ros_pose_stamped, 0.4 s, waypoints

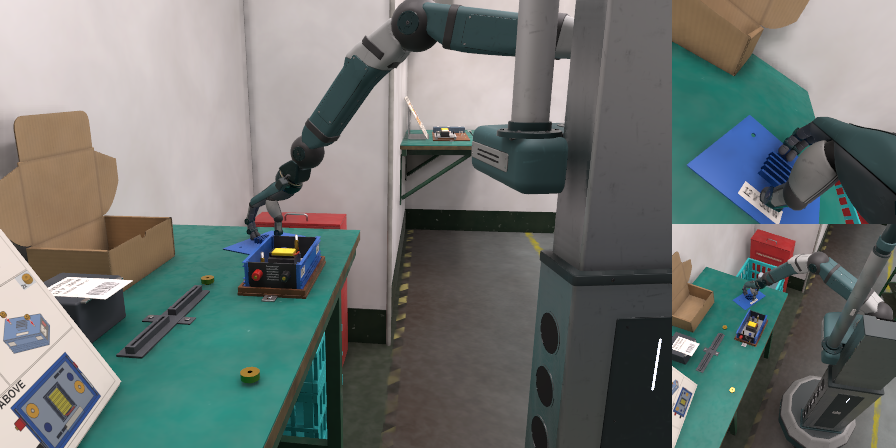R 412 605 18, -4 3 -100, 58 82 0, 51, tips 15 14 125, 21 80 125, 4 80 125. Base. Camera -835 489 376, 97 -4 -26, -5 -100 -1
pose: {position: {x: 0.4121, y: 0.6053, z: 0.0180}, orientation: {x: -0.302, y: -0.953, z: -0.007, w: 0.022}}
gripper: {position: 0.0515}
thumb: {thumb_x: 0.0153, thumb_y: 0.0136, thumb_z: 0.1245}
index: {index_x: 0.0211, index_y: 0.0803, index_z: 0.1254}
middle: {middle_x: 0.0042, middle_y: 0.0798, middle_z: 0.1251}
base: {forward: 0.0000, left: 0.0000, turn_left: 0.000}

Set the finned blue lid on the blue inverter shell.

pose: {position: {x: 0.4121, y: 0.6053, z: 0.0175}, orientation: {x: -0.299, y: -0.954, z: -0.007, w: 0.018}}
gripper: {position: 0.0408}
thumb: {thumb_x: 0.0153, thumb_y: 0.0185, thumb_z: 0.1245}
index: {index_x: 0.0211, index_y: 0.0752, index_z: 0.1254}
middle: {middle_x: 0.0042, middle_y: 0.0749, middle_z: 0.1251}
